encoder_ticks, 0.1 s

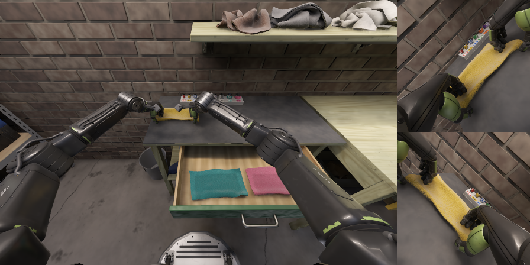R joints 71 6 -67 60 37 -60 39, 672 28 818, 13 5 -99, 96 26 13, 35, tips 15 22 124, 21 72 125, 4 72 125, -13 73 122, -28 75 109. L joints 69 38 -66 73 58 -52 17, 672 219 821, 14 -3 -99, -95 29 -14, 36, tips 15 -22 124, 21 -72 125, 4 -72 125, -13 -73 122, -28 -75 109. Torso joints 309. Base. Head 0 45. Camera 104 1 1279, 70 0 -71, 0 -100 0
2856,2111,1282,2728,2471,1366,2492,35,15,22,124,21,72,125,4,72,125,-13,73,122,-28,75,109,2834,2480,1301,2877,2708,1458,2244,36,15,-22,124,21,-72,125,4,-72,125,-13,-73,122,-28,-75,109,309,0,0,2048,2047,2561

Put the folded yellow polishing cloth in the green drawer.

2854,2107,1281,2721,2465,1367,2497,35,15,21,124,21,72,125,4,73,125,-13,70,122,-27,72,109,2831,2475,1300,2868,2709,1463,2239,36,15,-23,124,21,-72,125,4,-72,125,-13,-70,122,-28,-72,109,308,0,0,2048,2046,2560
